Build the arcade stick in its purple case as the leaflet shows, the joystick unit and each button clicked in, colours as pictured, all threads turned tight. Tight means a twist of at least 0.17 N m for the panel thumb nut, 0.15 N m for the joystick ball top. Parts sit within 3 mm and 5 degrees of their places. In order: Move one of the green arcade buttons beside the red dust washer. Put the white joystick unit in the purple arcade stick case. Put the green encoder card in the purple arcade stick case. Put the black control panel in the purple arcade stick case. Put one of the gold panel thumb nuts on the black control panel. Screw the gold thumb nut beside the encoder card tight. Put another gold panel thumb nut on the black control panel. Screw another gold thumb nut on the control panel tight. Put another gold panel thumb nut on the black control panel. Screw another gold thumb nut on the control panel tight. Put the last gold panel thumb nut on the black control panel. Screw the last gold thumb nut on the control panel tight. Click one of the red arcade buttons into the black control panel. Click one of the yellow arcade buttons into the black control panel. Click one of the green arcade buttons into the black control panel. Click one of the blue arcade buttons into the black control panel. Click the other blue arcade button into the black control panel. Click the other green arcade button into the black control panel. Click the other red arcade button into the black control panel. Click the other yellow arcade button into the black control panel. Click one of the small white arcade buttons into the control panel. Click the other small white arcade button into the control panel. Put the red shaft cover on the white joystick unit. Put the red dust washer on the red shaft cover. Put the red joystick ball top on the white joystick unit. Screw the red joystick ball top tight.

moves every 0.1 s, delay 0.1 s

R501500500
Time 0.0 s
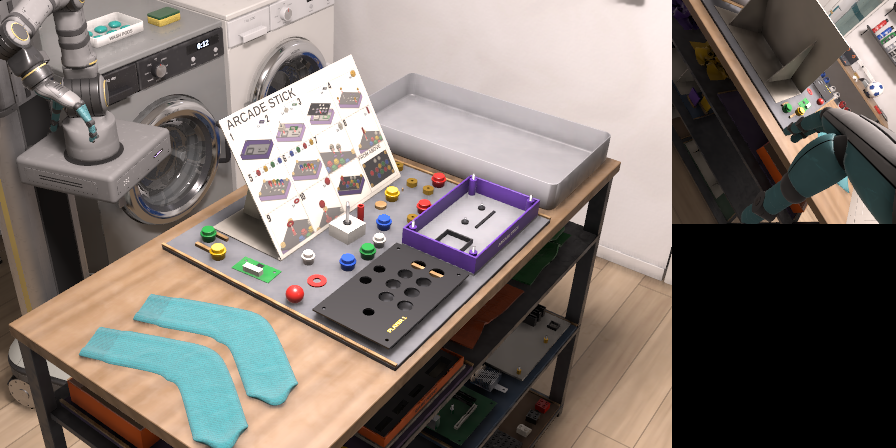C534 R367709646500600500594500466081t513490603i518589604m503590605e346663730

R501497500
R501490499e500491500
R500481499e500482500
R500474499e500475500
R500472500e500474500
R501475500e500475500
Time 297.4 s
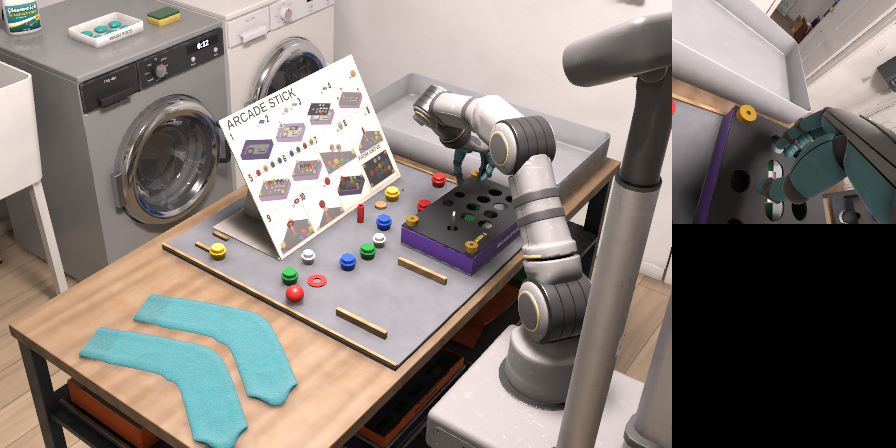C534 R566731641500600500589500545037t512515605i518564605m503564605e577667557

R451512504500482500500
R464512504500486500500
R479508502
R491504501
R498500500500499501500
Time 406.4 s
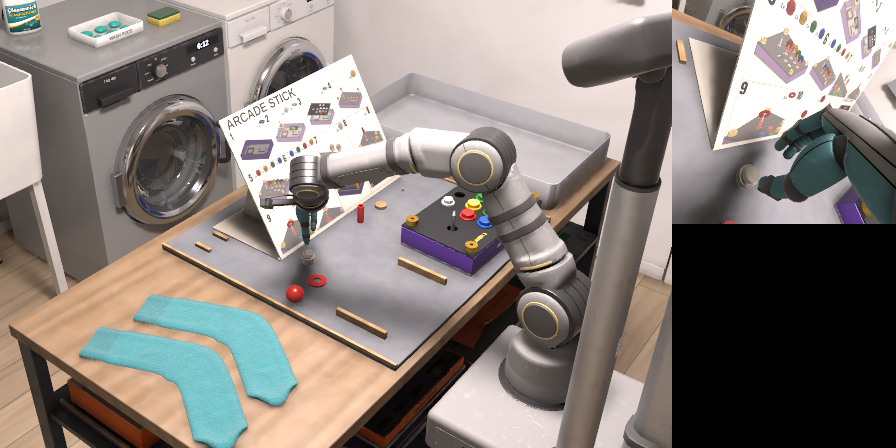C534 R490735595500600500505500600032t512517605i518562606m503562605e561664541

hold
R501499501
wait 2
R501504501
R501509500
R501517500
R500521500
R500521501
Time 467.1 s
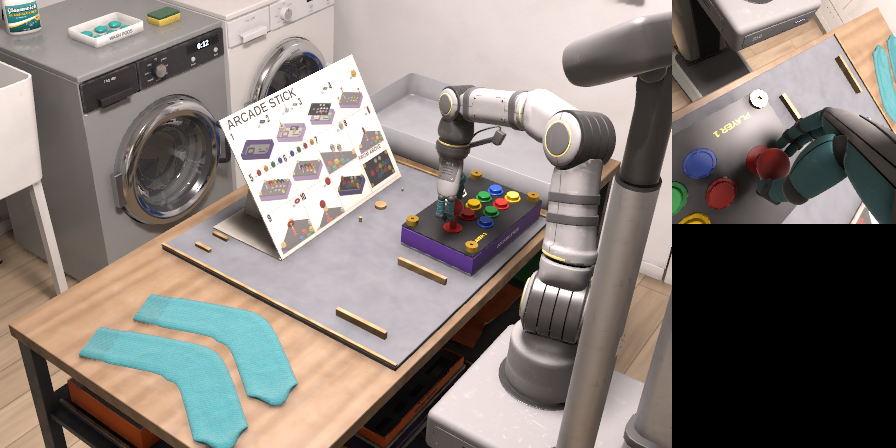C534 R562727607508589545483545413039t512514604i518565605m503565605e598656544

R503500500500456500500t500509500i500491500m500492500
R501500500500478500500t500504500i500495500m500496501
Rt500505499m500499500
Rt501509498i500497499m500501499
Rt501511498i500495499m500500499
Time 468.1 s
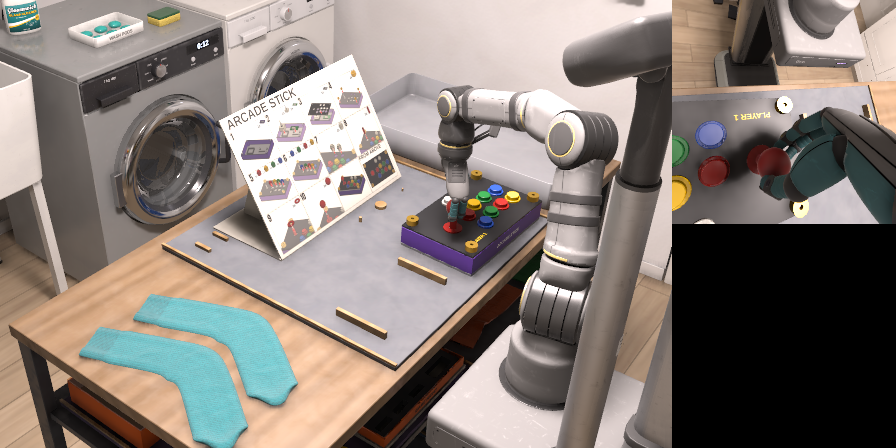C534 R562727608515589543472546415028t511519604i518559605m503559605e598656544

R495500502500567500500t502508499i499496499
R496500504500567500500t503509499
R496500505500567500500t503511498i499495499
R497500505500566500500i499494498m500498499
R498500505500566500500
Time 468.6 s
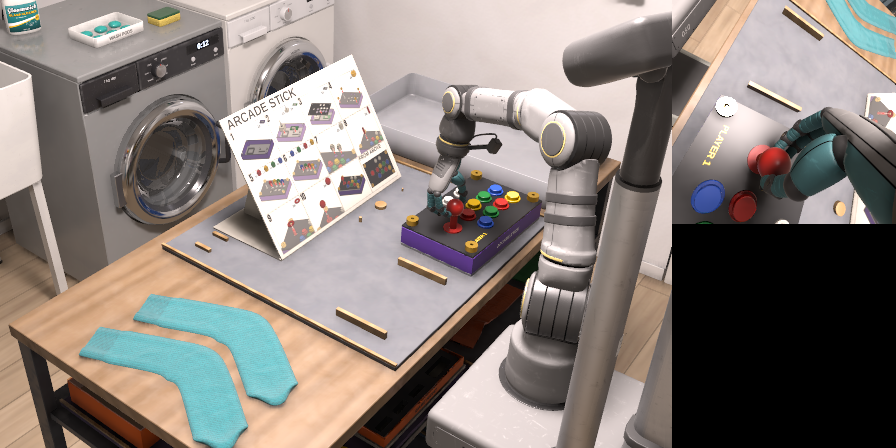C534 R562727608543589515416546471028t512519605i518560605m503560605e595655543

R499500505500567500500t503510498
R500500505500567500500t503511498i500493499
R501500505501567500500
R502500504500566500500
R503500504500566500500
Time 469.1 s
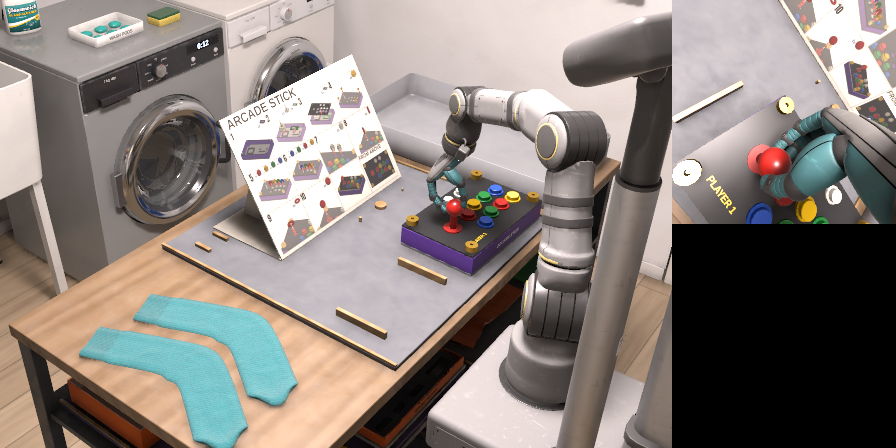C534 R562727609535589471431546557028t512519605i518560605m503560605e592654539

R504500503500567500500
R505500502501567500500
R505500501501567500500t503509498i499494499
R505500500500567500500t502507499m500499500
R505500499500567500500i499494499
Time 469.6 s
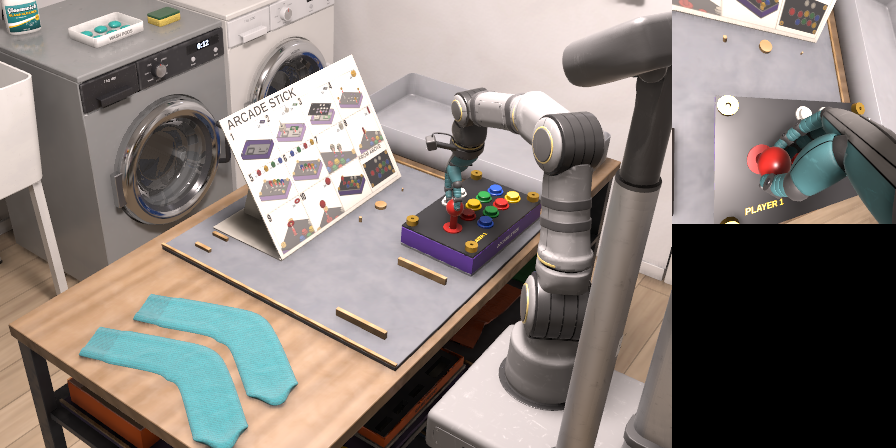C534 R562727609489589456521546586028t513519605i518561606m503560605e590653535

R504500498500567500500
R504500497500566499500e500500499
R503501497500567500500
R503501496500567500500t502508498i500493498m501498499
R502500496500567500500t501505499i500495499m501499500
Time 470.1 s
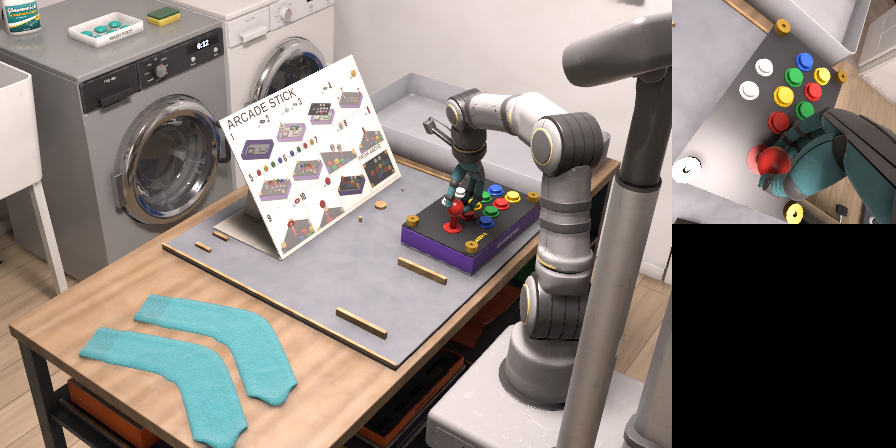C534 R563727609458589482581546536028t513519605i518560605m503560605e590653534

R500500495499567500500t501507499
R499500495499567500500t501508498i499495499m500499500
R498500495500567499500t502509498i499494499m500498499
R498500496500563499500t501507498i499495499
R498500497500544499500t500502500i500498500m500499500
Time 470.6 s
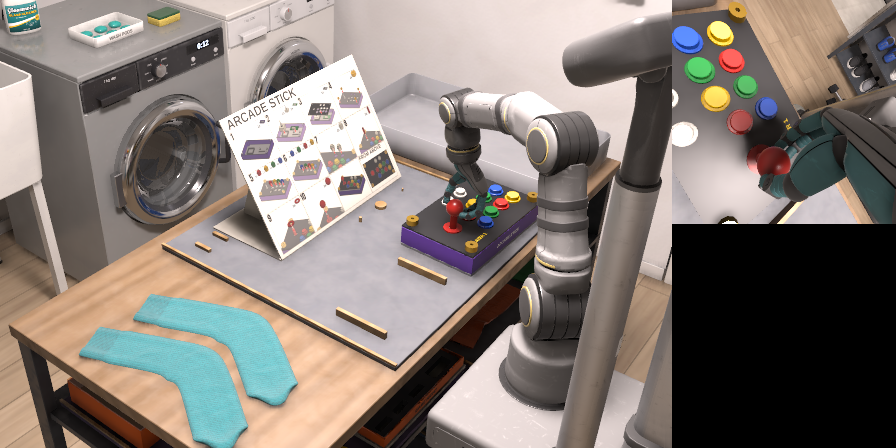C534 R563727608465589529569545444029t513519604i518560605m504560604e588653537

Rt500499500i500501500m500501500
R500500500t500499500i500502500m500502500
Rt500498500i500503500m500503500
Rt500498500i500503500m500504500
Rt500497500i500503500m500504500
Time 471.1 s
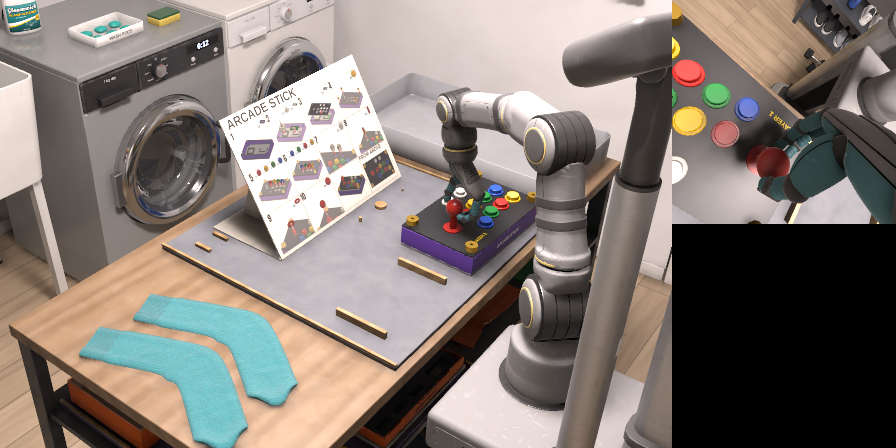C534 R563727608469589533563545437034t512516605i518563605m504562605e588654537

Rm500502500
hold
hold
Rm500501501
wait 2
R501500502500478500500
R502500504500455500500
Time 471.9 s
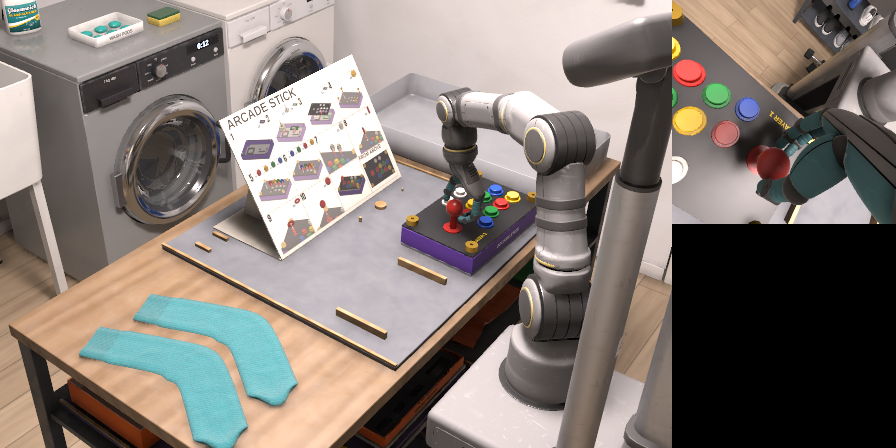C534 R563727608467589531566545440039t512514604i518565605m504566606e588653537

R502500505500438500500
R501500505500434500500
R500500505500433500500
R499499505500433500500
R498499505500433500500
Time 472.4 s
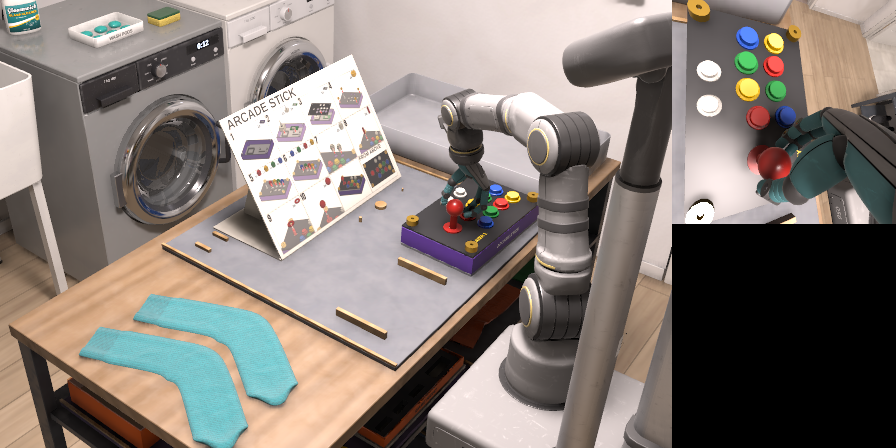C534 R563727609457589485584545530039t512514604i518565605m504566606e589653535

R497499504500433500500e506499500
R497500504500433500500
R496500503500434500500
R495500502500434500500
R494500501500434500500
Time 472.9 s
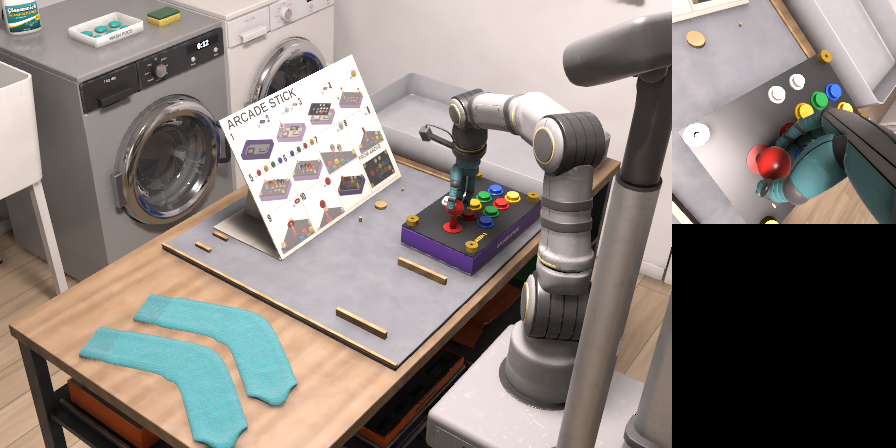C534 R562727609486589457527545585039t512514604i518565605m504566606e591652535

R495500500500433500500
R495500499500433500500
R496500498500433500500
R496500498500433500500
R497500497500433500500
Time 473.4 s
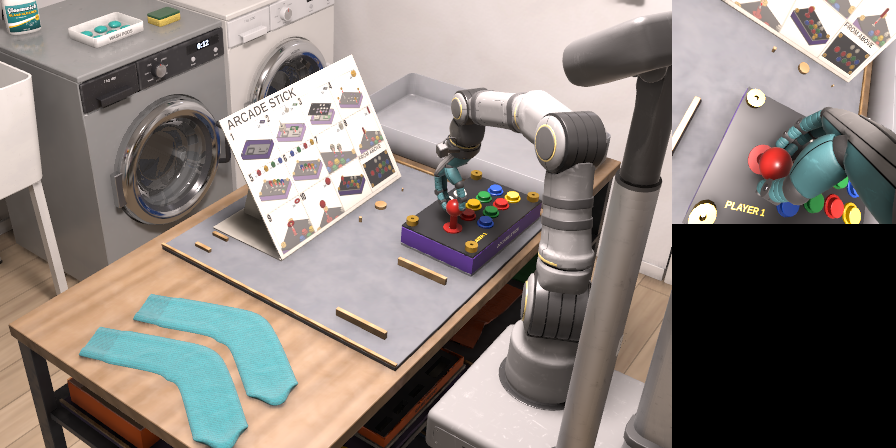C534 R562727608533589469435545561039t512514604i518565605m504566606e592653538

R497500496500433500500e508505511
R498500496500434500500
R500500496500434500500
R501500496500433500500
R501500495500433500500
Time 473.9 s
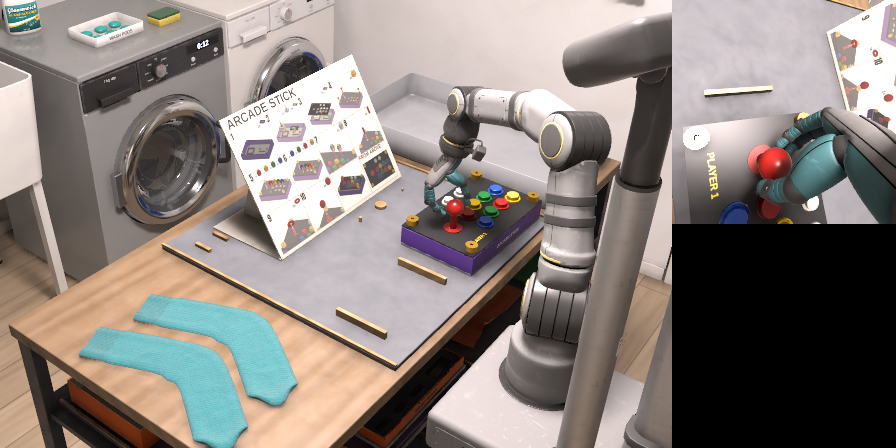C534 R562727608545589507412545486039t512514604i518565605m504566606e595655542

R502500495500433500500
R503500496500434500500
R504499498500434499500e507502505
R504500498500434499500
R504500499500433500500
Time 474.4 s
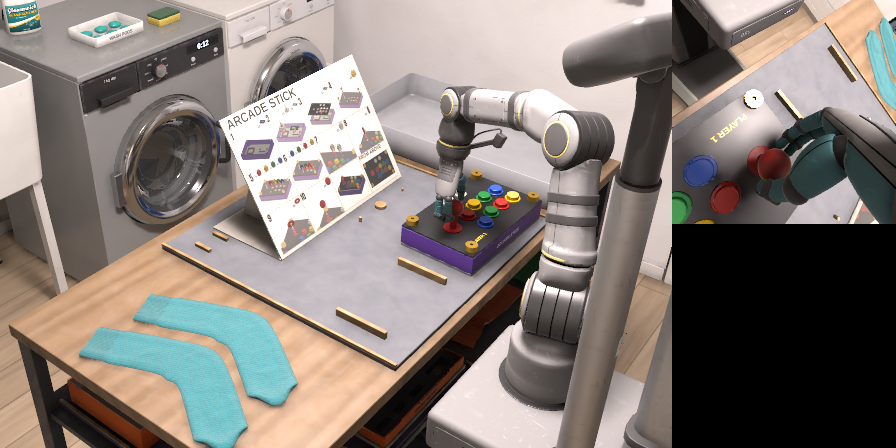C534 R562727607517589542466546418039t512514604i518565605m504566606e598656544

R505500500499437500500t500503500i500497500m500497500
R503500500499456500500t500509500i500491500m500491500
R501500501500478499500t500502500i500498500m500498500
Rt501506499i500497499m500498499
Rt501509498i500496499m500499499
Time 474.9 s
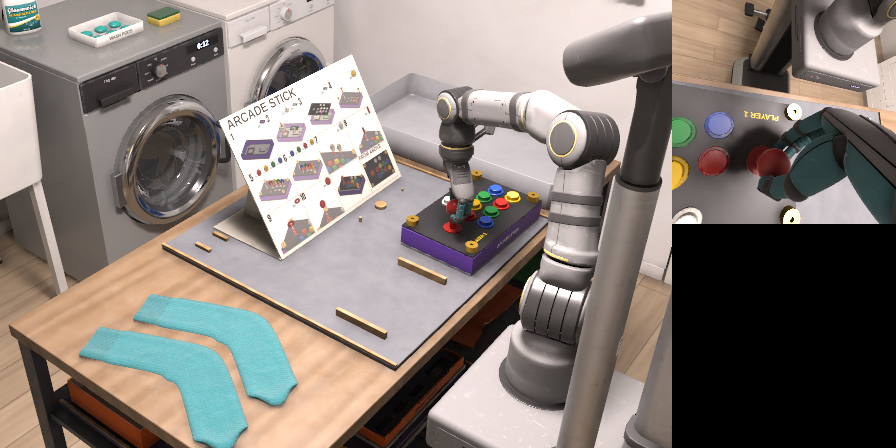C534 R563727608491589545518546413032t513517605i518561605m504561605e599656544

Rt501511498i500494499
R499500500500504500500t500511498i500493499m500497499
R498500499500523500500
R496500500500544501500
R495500500500560500500t501511498m500498500
R495500501500566500500
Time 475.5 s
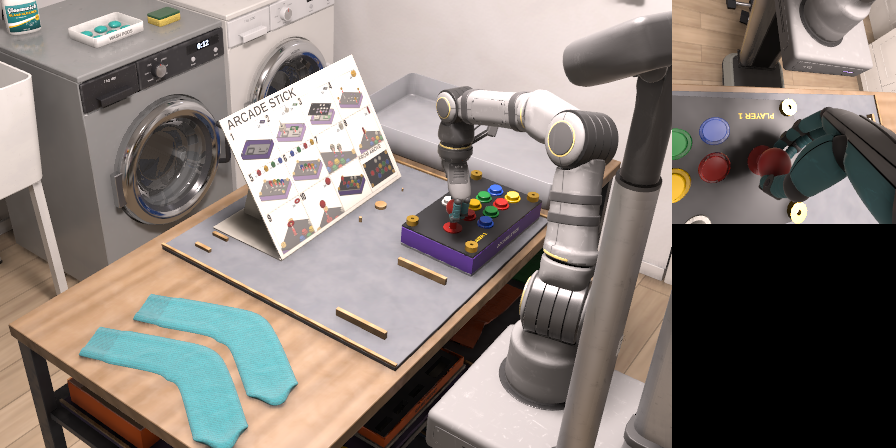C534 R562727608506589545489546412028t512519604i518559605m504559605e597656544

R495500502500567500500t502511498
R495500503500567500500
R496500504500566500500
R497500505500566500500
R498500505500567500500
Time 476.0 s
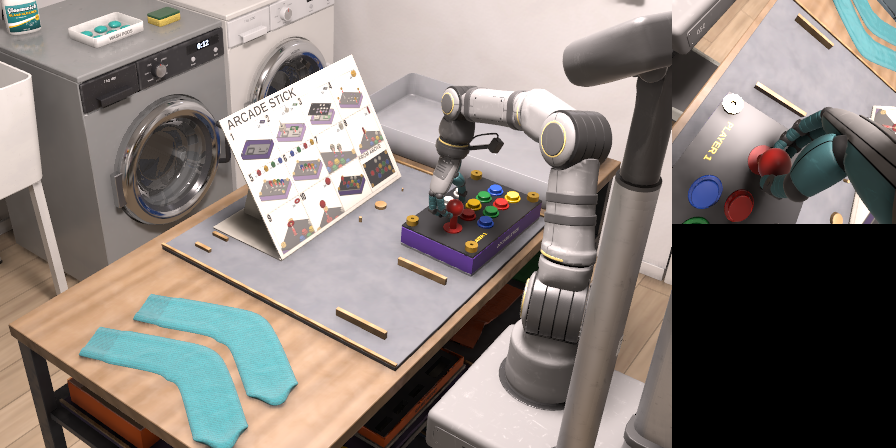C534 R562727608542589519419546462028t512519604i518559605m504559605e595655543

R499500505500567500500
R501500505500567500500
R502500505501566500500
R503500505501566500500
R504500504501567500500
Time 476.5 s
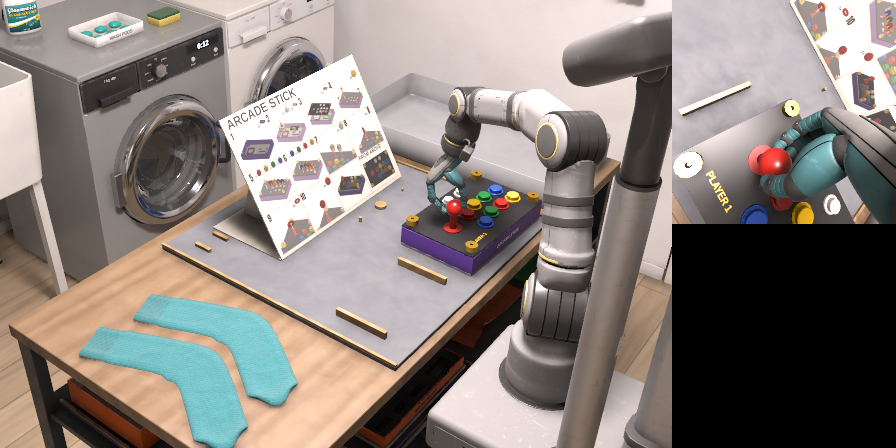C534 R562727609538589475426546549028t512519604i518560605m504560605e592654539

R504500503500567500500
R505500502500567500500
R505500501500567500500
R505500500500567500500
R505500499500567500500
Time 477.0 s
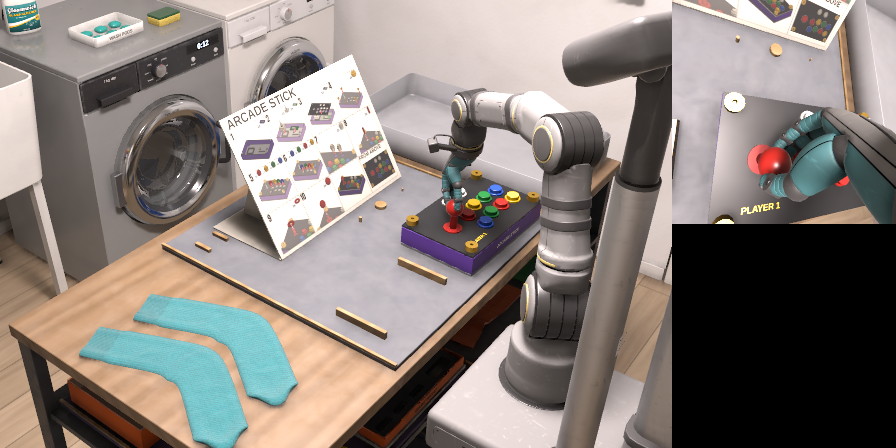C534 R562727609498589455503545589028t513520604i519560605m504560605e590653535

R505500498500567500500t502510498i499492498m500497499
R504500497500567500500e500500499
R504501496500566500500
R503500496500566500500
R502500495500567499500
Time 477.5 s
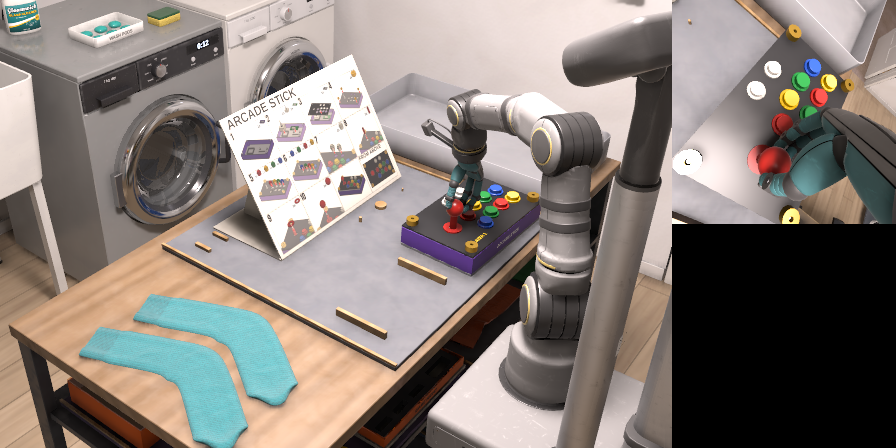C534 R563727609460589478577546544028t514519605i518560605m504559605e590652534

R501500495499567499500
R500500495499567500500
R499500495500567500500
R498500496500563500500t499508498i499495499
R498500497500544499500t500503500i500498500m500499500
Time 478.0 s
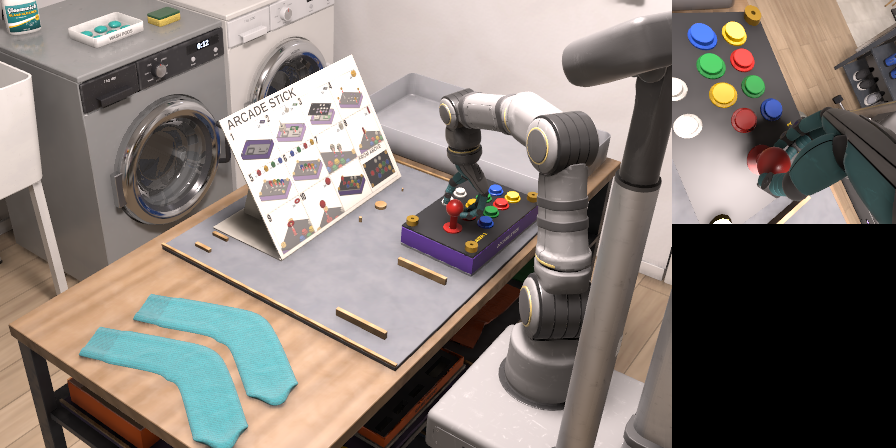C534 R563727608460589522578546457028t514519605i518559605m504559605e588653537

R499500498500522500500t501500500i500501500m500501500
R500500499500506500500t501499500i500502500m500502500
R500500500t501499500i500503500m500503500
Rt500498500i500503500m500503500
Rt500497500i500503500m500504500
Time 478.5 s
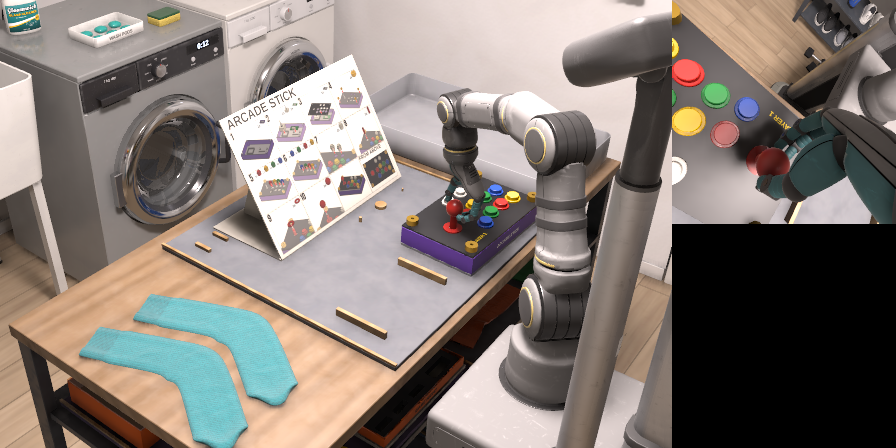C534 R563727608468589533562546436033t514516605i518562605m503561605e588653537

hold
hold
Rt499499500
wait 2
R501500502500478500500i499501500
R501500504500455500500
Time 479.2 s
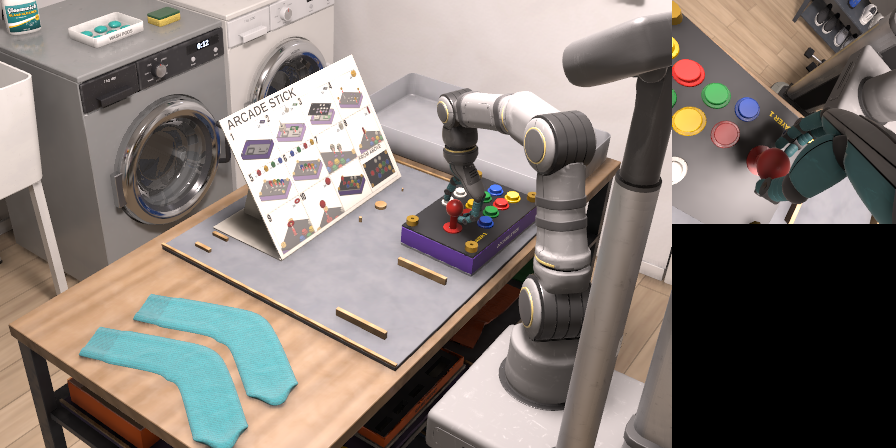C534 R563727608468589532563546437039t514513605i518564605m503565605e588653537

R502499505500437500500
R501499506500434500500
R500499506500433500500
R499500506500433500500
R498499505500433500500
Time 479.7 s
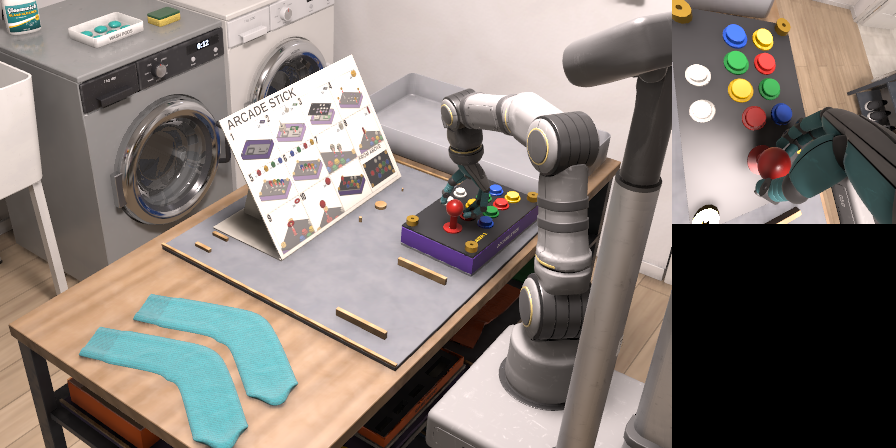C534 R563727609455589494588546513039t513513605i517565605m503565605e589653535

R497499504500434500500
R496499504500434500500e506500501
R495500503500434500500
R495500502500433500500
R495500501500433500500
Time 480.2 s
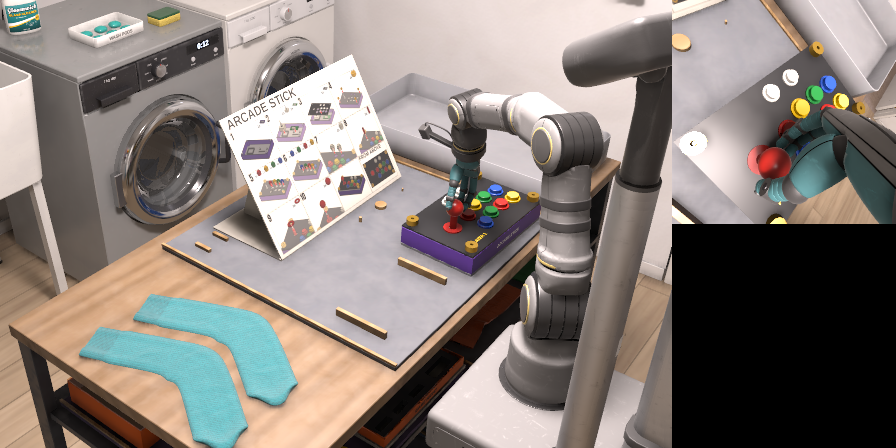C534 R562727609486589457527546585039t513513605i517565605m503565605e591653536

R495500500500433500500
R495500500500433500500
R495500498500433500500
R496500497500433500500
R497500496500433500500e508504510
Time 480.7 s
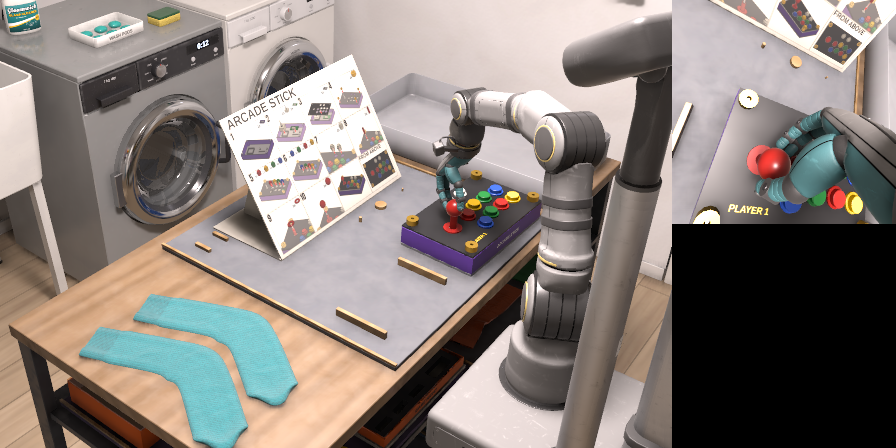C534 R562727609530589466442546568039t513513605i517565605m503565605e592654538

R498500496500433500500
R499500496500434500500
R499500496499434500500
R500500496499434500500
R501500496499433500500
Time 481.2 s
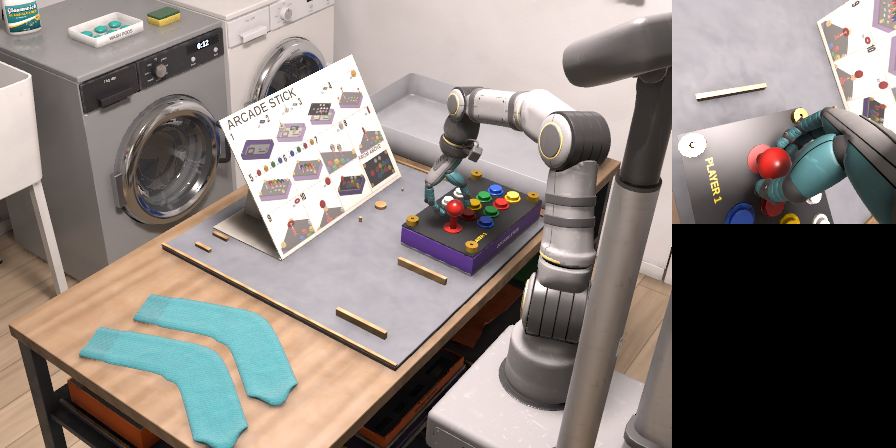C534 R562727608546589503411546495039t513513605i517565605m503565605e595655543

R502500496500433500500
R503499496500433500500
R504499497500433500500e507502504
R505500498500434500500
R505500499500434500500
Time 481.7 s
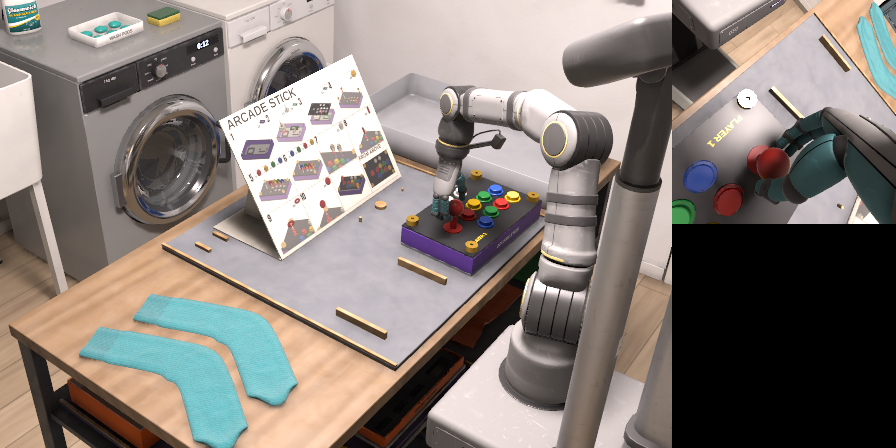C534 R562727608517589542466546418039t513513605i517565605m503565605e598656545

R504500500500437500500t499504499i500498500m500498500
R502500500499456500500t499509499i500492500m500492500
R501500501499478500500t499504499i500495500m500496500
Rt500505500m500499500
Rt501508499i500497499m500500499
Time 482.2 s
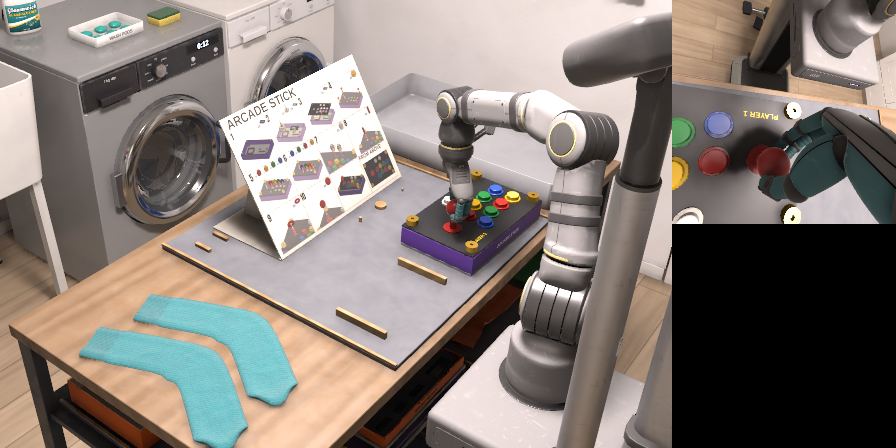C534 R563727608491589544518545413030t513518604i517561605m503560605e599656544

Rt501510498i500495498
R499500500500504500500
R498500499500523500500t500510498i500493499m500497500
R496500499500544500500
R495500500500560499500
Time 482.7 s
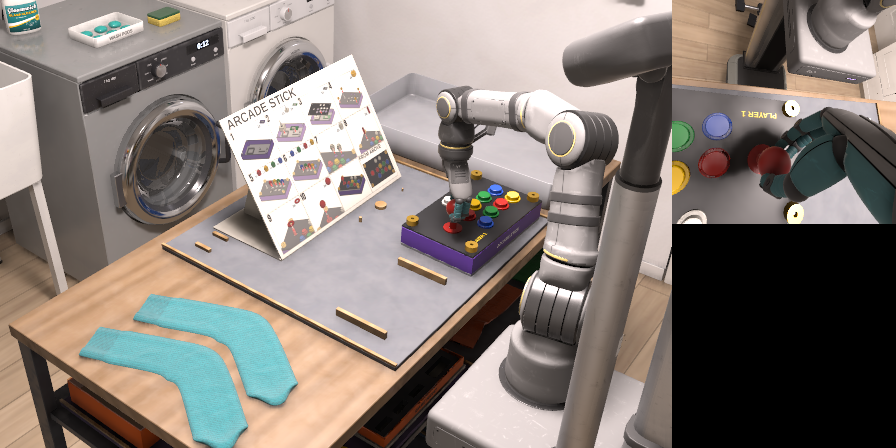C534 R562727608501589545497545411028t512519604i518560605m503560605e598656545

R495500501500565500500t502510498
R495500503500567500500
R496500504500567500500
R496500504500567500500
R497500505500566500500
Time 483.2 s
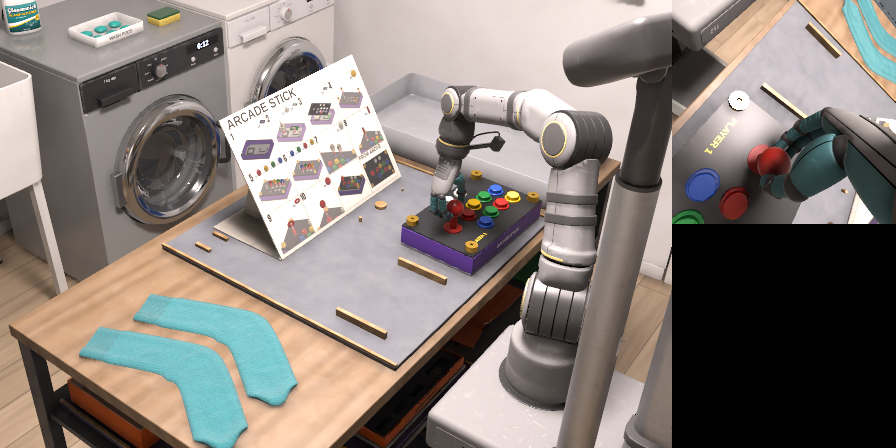C534 R562727608539589523423545455028t512519604i518560605m503559605e595656544

R498500505500566500500
R499500505500567500500
R500500505500567500500
R501500505500567500500
R502500505500566500500
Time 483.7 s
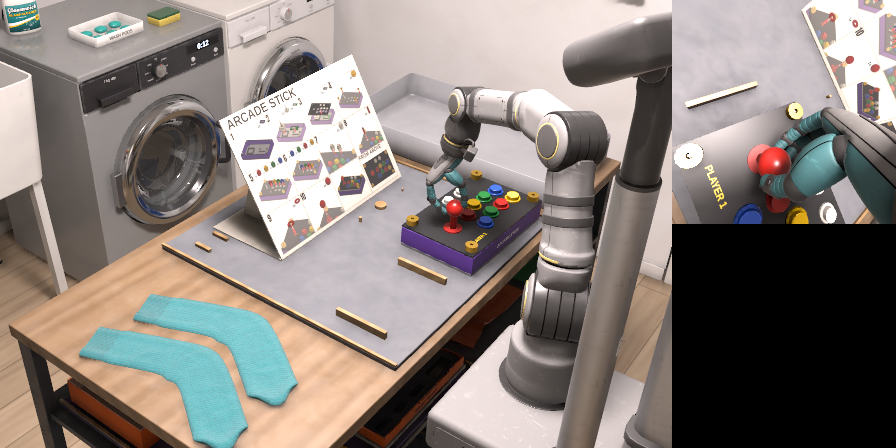C534 R562727609540589478421546542028t512519604i518560605m503559605e593654540

R503500504500566500500
R504500503500567500500
R504500503501567500500
R505500502500567499500
R505500501500567499500
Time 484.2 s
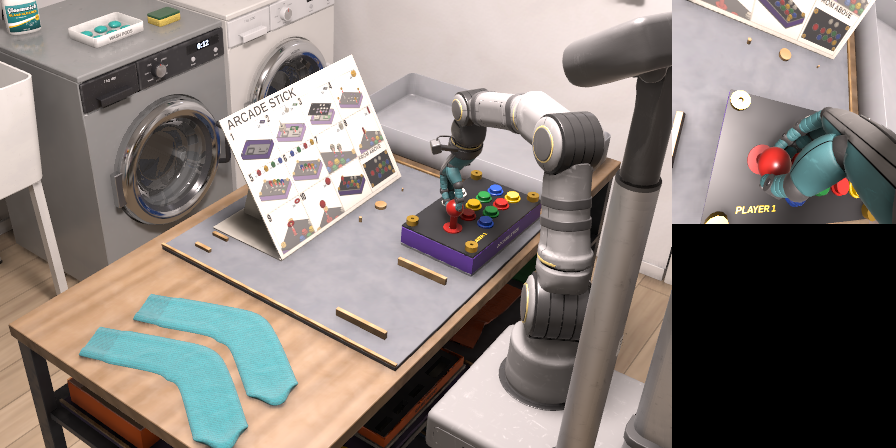C534 R562727609503589455494545589028t512519604i518560605m503559605e591653536

R505500500500567500500
R504500499501567500500e500499497
R504500498500567500500
R503500497500567500500
R503500496500567500500
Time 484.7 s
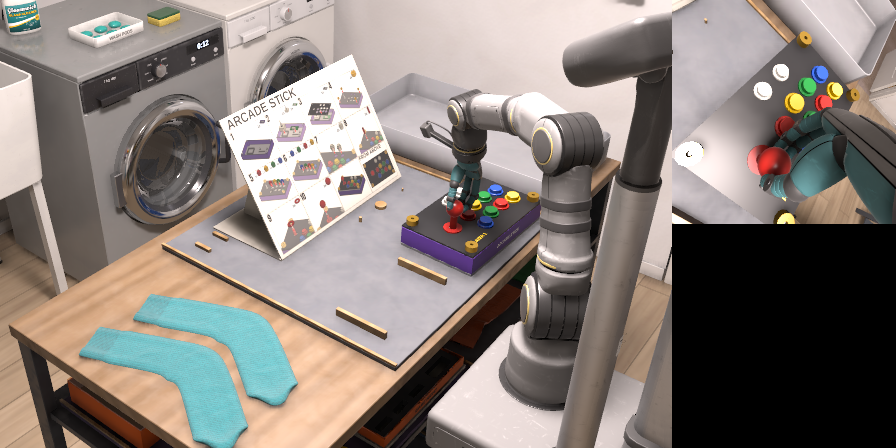C534 R563727609462589474573546551028t512519604i518560605m503559605e590653535

R502500496500566499500
R501500496500567499500
R500500496500567500500
R499500495500567500500
R498500496500563500500t502508498i500495499
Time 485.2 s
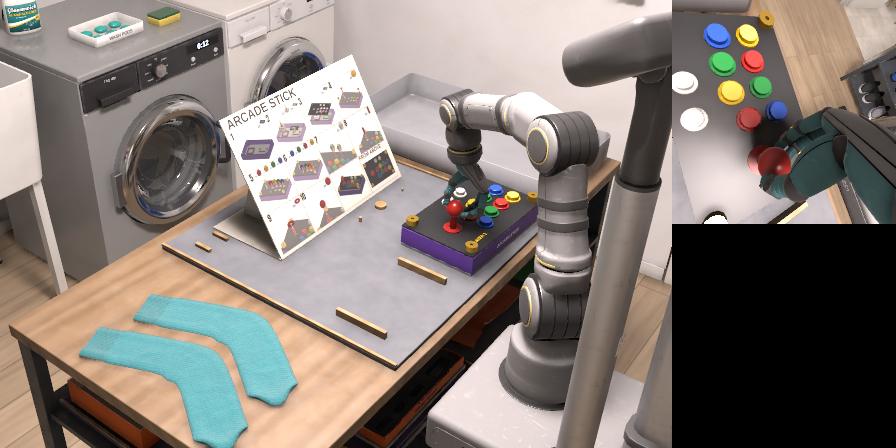C534 R563727608458589519582546465028t512519604i518560605m503559605e588653536

R498500497499544500500t501503500i500498500m500499500
Rt500499500i500501500m500501500
R500500500500506500500t500499500i500502500m500502500
Rt500498500i500502500m500503500
Rt500498500i500503500m500503500
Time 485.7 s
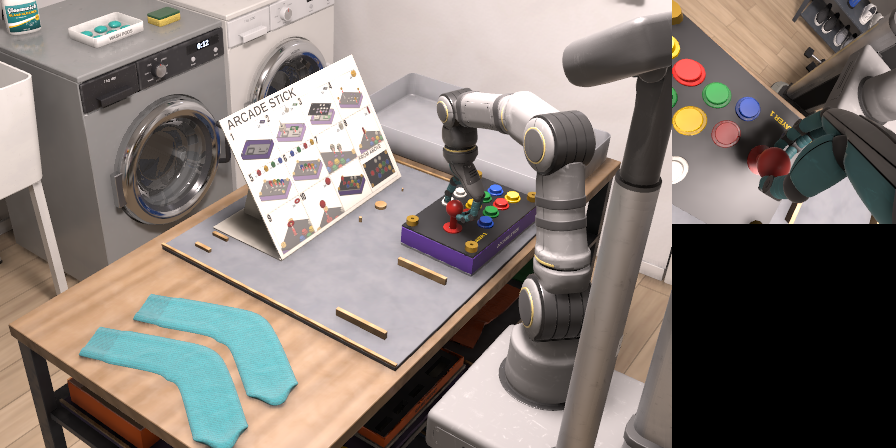C534 R563728608468589533562546436032t512517604i518562605m503562605e588653537

Rt500497500i500503500m500503500
hold
Rm500502500
hold
Rt501499500
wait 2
R500499502496482495500t500499500i500501500m500501500
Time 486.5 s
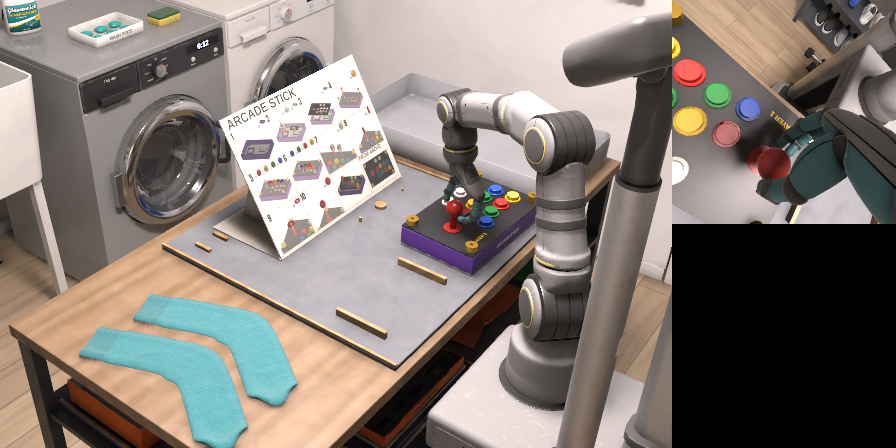C534 R563728608468589533562546437038t513514604i518565605m503565605e588653537

R499498504492464489500
R498497505490450484500e495506516
R498497504492448482500e495505510
R498497503496447481500e496501501
R497498502499447481500
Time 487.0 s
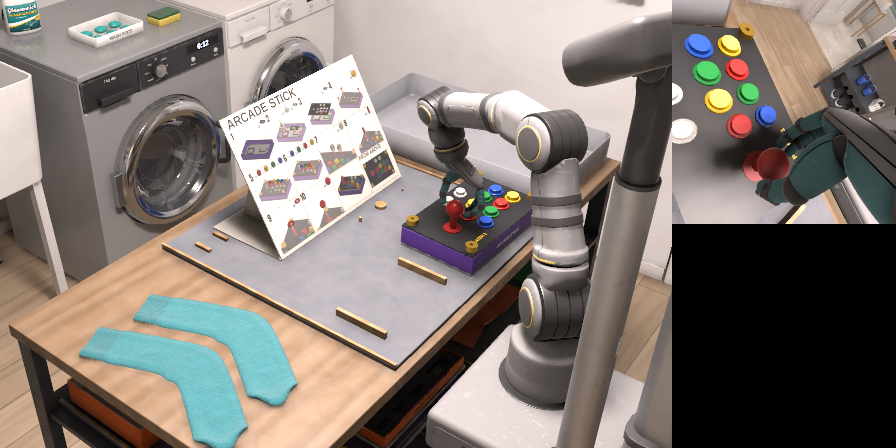C534 R563727608477597503597523487040t513513604i518565605m503566605e586655542

R496498501502447481500
R497498501504448482500
R498498500505448488500
R499499500503447495500
R499500500501447499500
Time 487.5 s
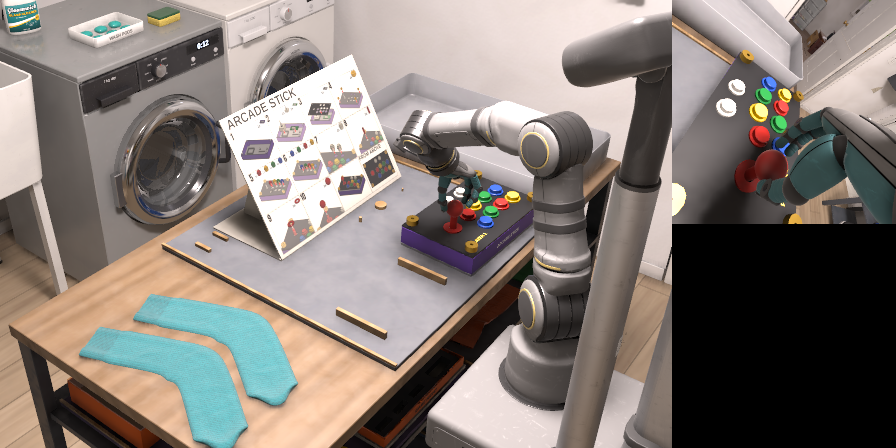C534 R562726609500600500577500563040t513513604i518565605m503566605e587652530

R500500500500447500500
R499500500500448500500
R500500500500448501500
R499499501500450501500
R500499501500453501500
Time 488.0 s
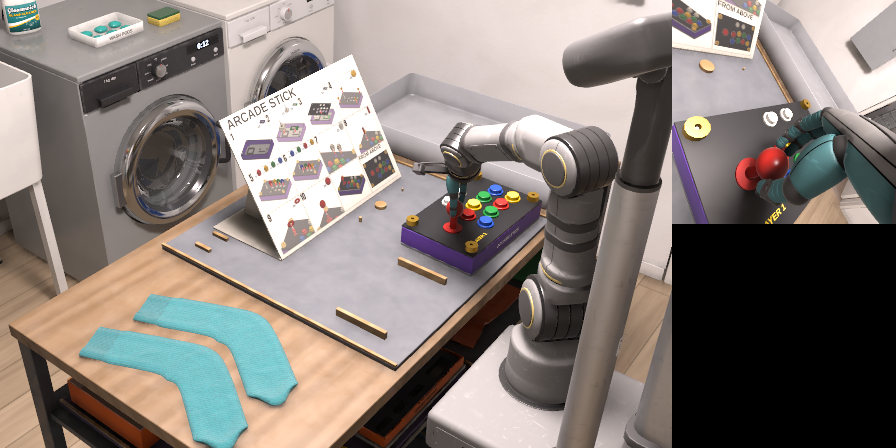C534 R562726608500600499501501600040t513513604i518565605m503566605e591650515

R500499502500455500500
R500500501501455500500
R499500501500454500500
R499500501500452500500
R499499501500449500500
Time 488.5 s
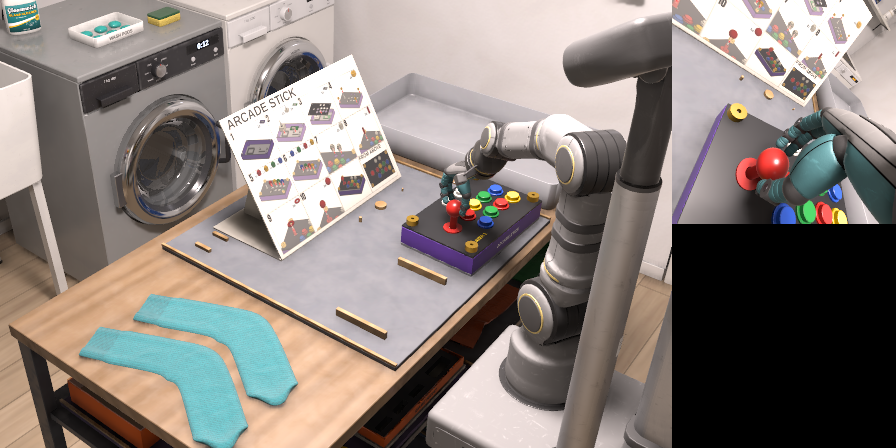C534 R562726608500600499443501582040t513513604i518565605m503566605e595650518

R499499501501447501500
R499499501501446501500
R499500501501446501500
R500500501500446500500
R500500500500446500500
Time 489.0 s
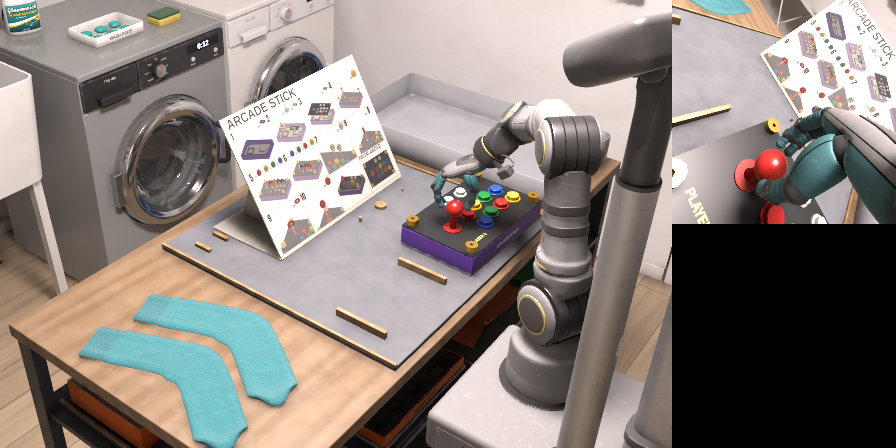C534 R562726608500600500401500515040t513513604i518565605m503566605e588653534

R500500500500447500500
R500500499500447500500
R500500500499453500500t500504500i500496500m500496500
R500500500499469500500t500505500i500495500m500495500
R500500500499486500500t500505500
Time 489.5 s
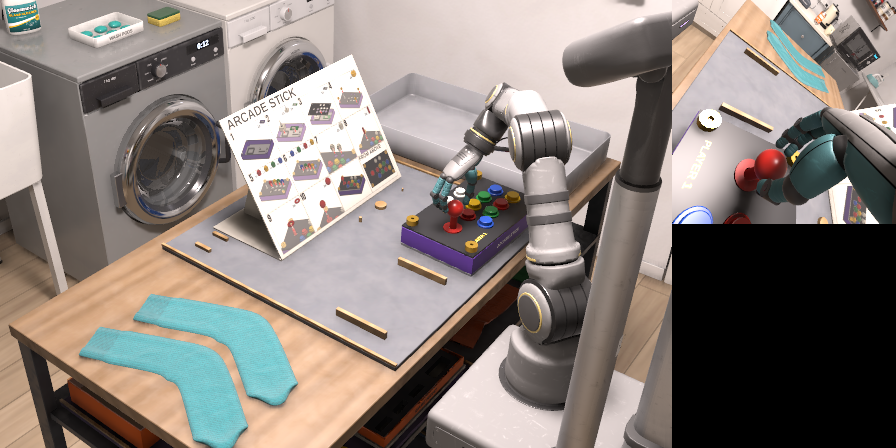C534 R562726608500600500417500444035t513516604i518563605m503563605e583660550

Rt500504500i500495500m500495500
Rt500504500i500495500m500495500
R499500500500500500500t500504500i500495500m500495500
Rt500499500i499500500m500495500
Rt501506499i499496499m500499499
Rt501516496i499490497m500497498
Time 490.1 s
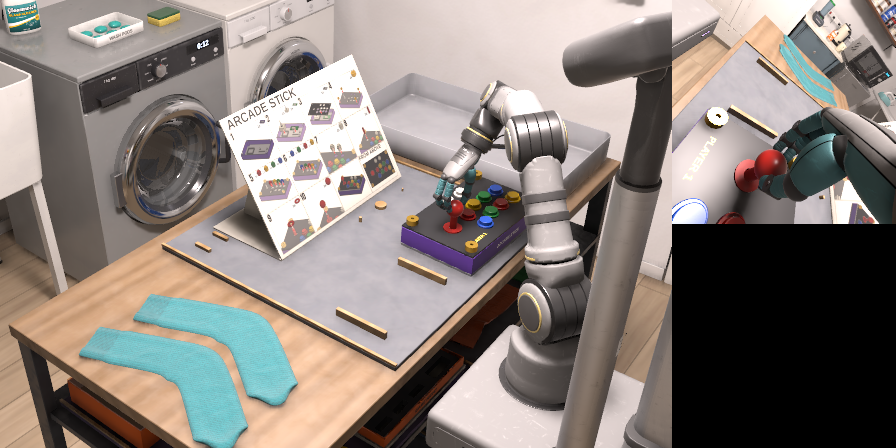C534 R562726608500600500419500442026t513519604i517558605m503557605e582660551

Rt502525492i500485495m500494497
R500500500500503500500t502525492i500485495
R499501500500514500500i499484495m501492498
R499501500500524500500
R499501501500531500500
R499501501500533500500
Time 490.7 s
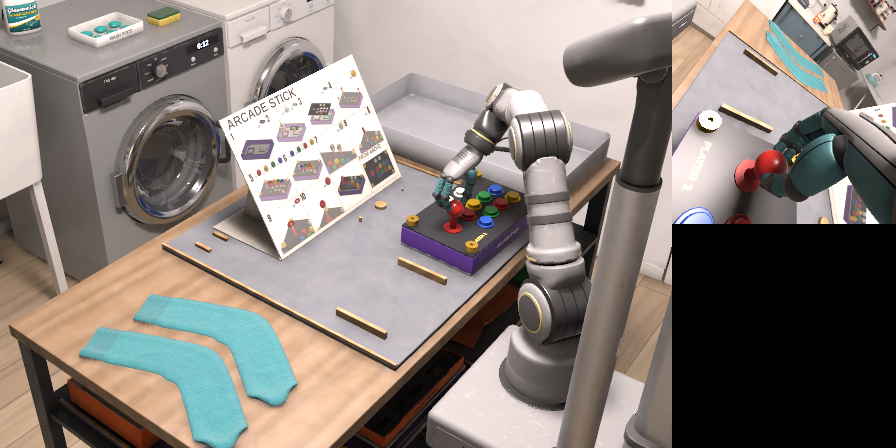C534 R562726608500600500406500467024t512520604i517556605m504557605e584658546

R499501501500534500500
R500501501500530500500
R500501501500520500500
hold
hold
